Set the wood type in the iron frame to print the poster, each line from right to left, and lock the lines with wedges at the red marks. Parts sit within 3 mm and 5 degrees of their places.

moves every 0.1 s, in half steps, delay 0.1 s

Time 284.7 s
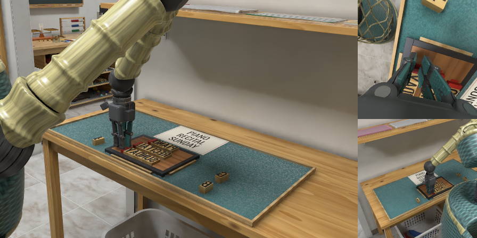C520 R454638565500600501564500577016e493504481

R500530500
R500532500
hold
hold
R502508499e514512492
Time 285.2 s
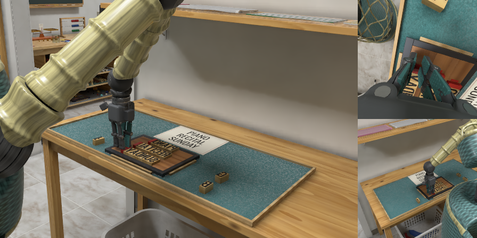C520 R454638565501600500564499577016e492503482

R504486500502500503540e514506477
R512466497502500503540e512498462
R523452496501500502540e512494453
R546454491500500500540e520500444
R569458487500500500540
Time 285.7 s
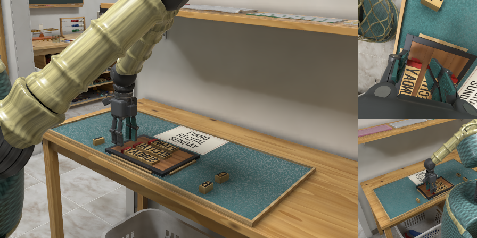C520 R457632565500600500564500577060e494503475

R587448483501500502540
R591434481
R586432481
R577438484e511506440
R555456490499502498500e509506460
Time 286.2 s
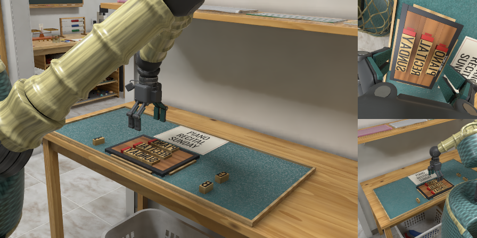C520 R479616560499600501564500577112e500504455

R535472496
R515488498
hold
hold
hold
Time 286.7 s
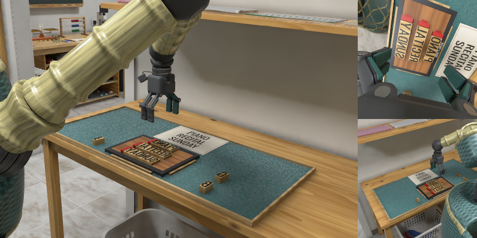C520 R488610558500600501564500576111e501505448

hold
R498498501
R499498503
R499500503
hold
hold
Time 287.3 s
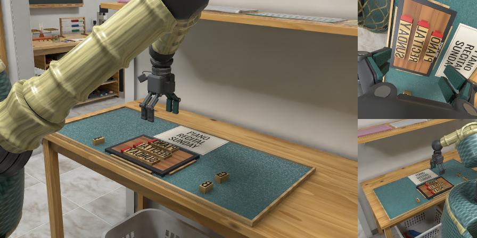C520 R488609559500600500565500576111e501505449

hold
hold
hold
hold
hold
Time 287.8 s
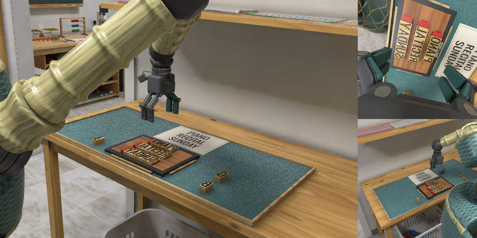C520 R488610559500600500564500576112e501505449

hold
hold
hold
hold
hold
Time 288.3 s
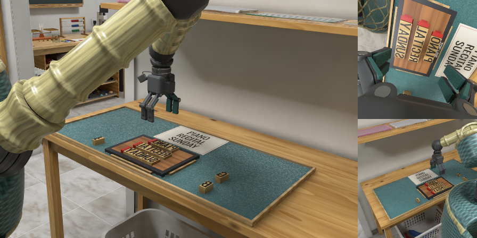C520 R488610559500600500564500576112e501505449

done
